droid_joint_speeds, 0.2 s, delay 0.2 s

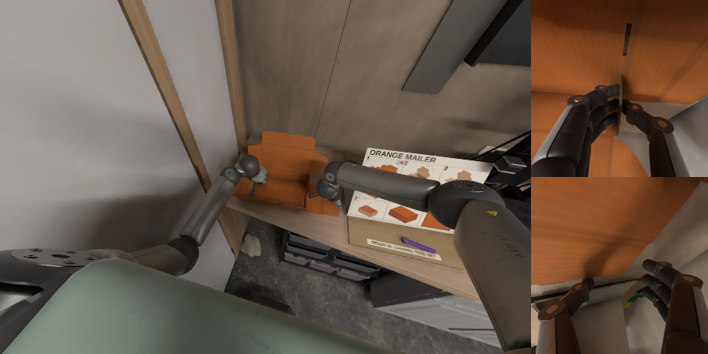R joints 76 16 -109 73 -62 -47 120, 674 -167 35, 56 -32 -76, 78 51 36, 71, tips 0 -47 145, 23 42 147, 0 41 147, -23 42 146. L joints 18 10 -11 90 -29 -75 -46, 657 198 47, 49 2 -87, -5 100 -1, 0, tips 0 8 144, 23 -6 146, 0 -6 147, -23 -6 145. Torso joints 919. Base. Camera 127 18 716, 62 17 -77, 26 -97 0

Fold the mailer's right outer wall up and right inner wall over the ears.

[0.14, 0.42, -0.13, 0.50, 0.60, 0.22, -0.34, 0.57, 0.000, 0.005, -0.001, 0.000, 0.000, 0.000, 0.000, 0.000, 0.000, 0.000, 0.000, 0.000, 0.00, 0.00, 0.00, 0.01, 0.00, -0.01, 0.00, 1.00, 0.000, 0.000, 0.000, 0.000, 0.000, 0.000, 0.000, 0.000, 0.000, 0.000, 0.000, 0.000, -0.003, 0.000, 0.000, 0.00]
